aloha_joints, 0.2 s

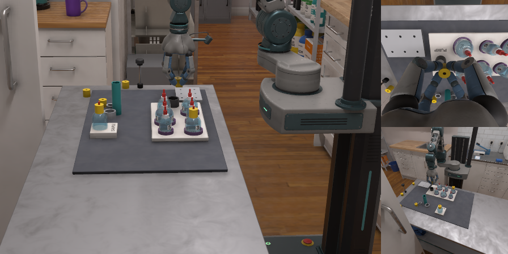R joints 74 -80 11 121 0 48 -39, 429 -126 125, 0 0 -100, 71 70 0, 19, tips 0 -19 156, 19 0 156, 0 19 157, -19 0 156. Torso joints 590. Camera 539 1809 743, -7 -92 -38, -100 7 2
[1.285, -1.393, 0.196, 2.109, 0.005, 0.832, -0.673, 0.12, 0.000, -0.019, 0.156, 0.019, 0.000, 0.156, 0.000, 0.019, 0.157, -0.019, 0.000, 0.156, 0.590]

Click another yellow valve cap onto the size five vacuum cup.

[1.185, -1.432, 0.197, 2.064, 0.002, 0.873, -0.559, 0.03, 0.000, 0.000, 0.146, -0.009, 0.000, 0.139, 0.000, -0.011, 0.138, 0.009, 0.000, 0.139, 0.589]
